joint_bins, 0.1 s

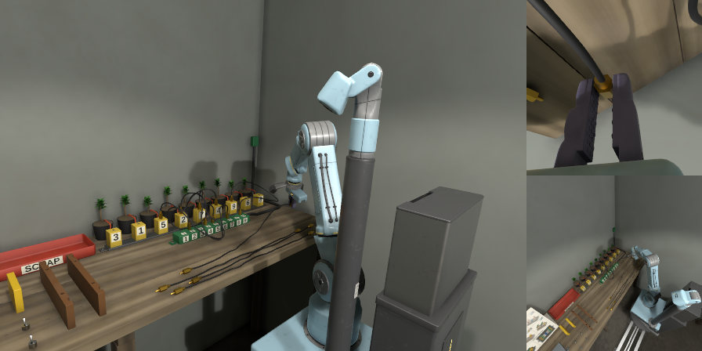R joints 18 19 -19 104 -5 44 54, 489 -296 85, 24 -23 -94, 93 -22 29, 13. Torso joints 326. Base. Camera -342 725 510, 68 -69 -23, -70 -71 5

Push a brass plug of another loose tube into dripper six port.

135 129 134 122 144 134 124 1 128 128 128 128
